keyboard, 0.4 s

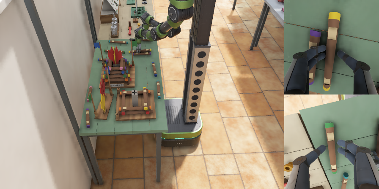R -7 1330 2153, -1 100 -10, -10 -10 -99, 30, tips 0 -24 145, 12 23 146, -12 23 147. L -95 1364 1968, -9 99 -11, -13 10 99, 29, tips 0 23 145, 12 -23 146, -12 -23 147. Base. Camera 2203, -3 71 71, 100 4 0

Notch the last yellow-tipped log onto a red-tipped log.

L> x11 thumb 0 -7 0 index 0 5 0 middle 0 6 0
